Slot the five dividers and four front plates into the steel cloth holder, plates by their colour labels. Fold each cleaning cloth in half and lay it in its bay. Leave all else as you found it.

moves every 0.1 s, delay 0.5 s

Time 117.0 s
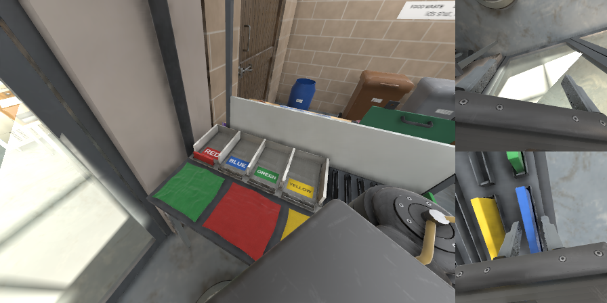C543 R694652296514596526588501452034e640559244 L364577240500600500414500448110e368492179 E468543

hold
hold
hold
hold
hold
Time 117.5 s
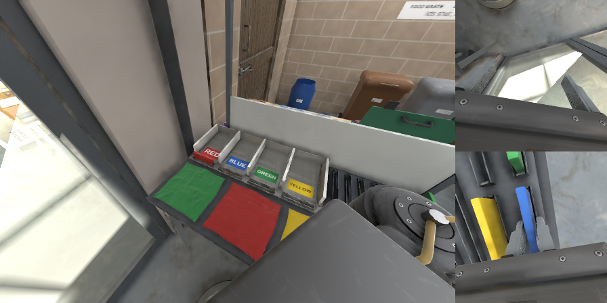C543 R694652296514596526588501452012e640559244 L364577240500600500414500448110e368492179 E468543

hold
R499500500
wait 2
R500493501500500500500
R500484501
R499473500
R499465500
R497456501
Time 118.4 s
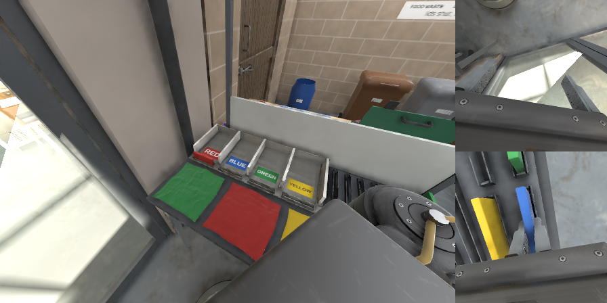C543 R694652296514596526588500452011e640559243 L364577240500600500414500448110e368492179 E468543

R492454503500499500500
R477467510500495500500e495479489
R461485518500490500500
R452497522500488500500
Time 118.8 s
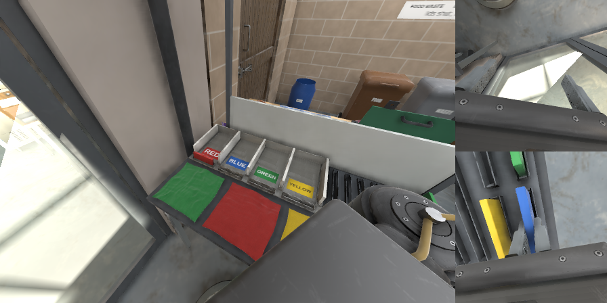C543 R694644296514596526587500452011e640551242 L364577240500600500414500448110e368492179 E468543

R450500523500488501500e498492497
R450500523500488501500
R450500522500489501500
R451500522501489501500
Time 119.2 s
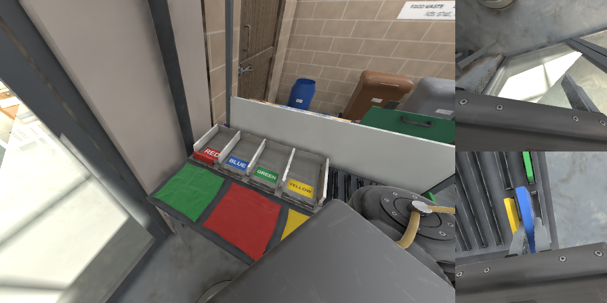C543 R687629299513596526590500456011e638542238 L364578240500600500414500448110e368492179 E468543

R451500521500489501500
R450500522500488500500
R451500522500488500500e505501516
R451500523500488500500e507504519
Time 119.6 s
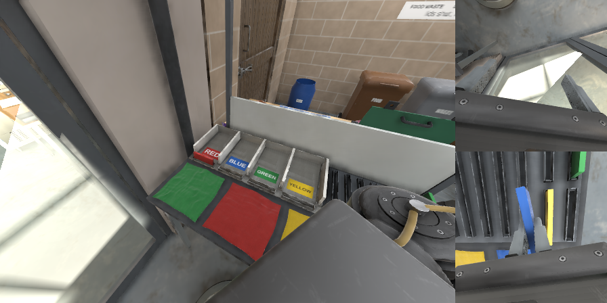C543 R666629309508596528596500472011e638540237 L364578240500600500414500448110e368492179 E468543

R450500522500489501500
R451499522500489501500
R451500521500489500500
R451499522500489500500
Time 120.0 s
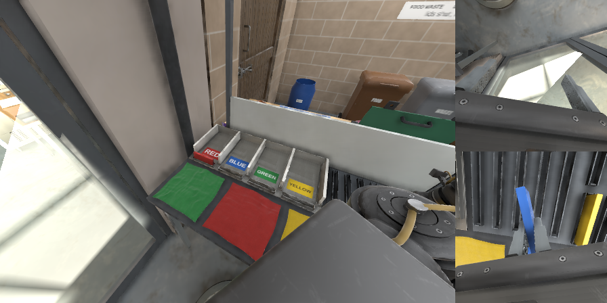C543 R645629318504596529599500489011e639539242 L364578240500600500414500448110e368492179 E468543

R450500522500488501500e504506543
R451500522500488501500e502507546
R450500522500489500500e500507552
R450499521500489500500
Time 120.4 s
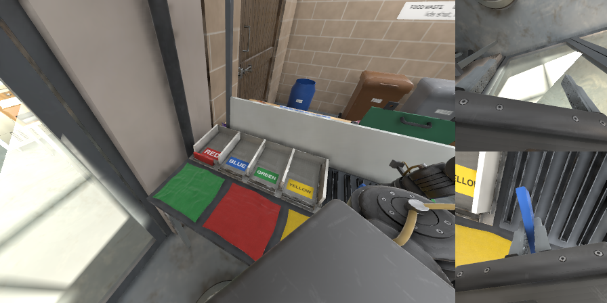C543 R624629328498596529600500505011e642540255 L364578240500600500414500448110e368492179 E468543

R450499522500488500500
R451500522500488500500
R450500521500489501500
R451500521501489501500
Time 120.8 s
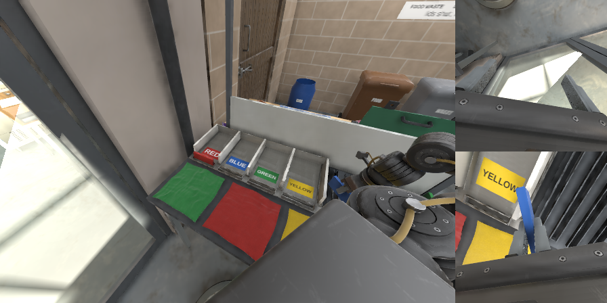C543 R603628337493596529598500522011e644542275 L364577240500600500414500448110e368492179 E468543

R451499521501489500500
R451499521500489500500
R451499521500489500500
R451500521500489500500
